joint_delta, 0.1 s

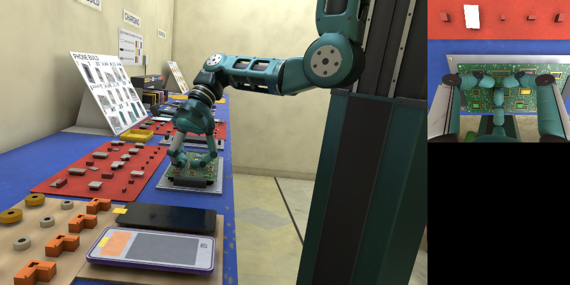R joints 61 -10 100 43 -91 82, 274 -176 24, 9 -5 -99, -81 -59 -5, 18, tips 0 -18 136, 15 9 136, -14 8 135. Torso joints 813. Base. Camera 474 457 262, -38 -89 -25, -93 37 9

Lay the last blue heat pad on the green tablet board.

R503500511502487508502t500500500i500500500m497502502 B500500500
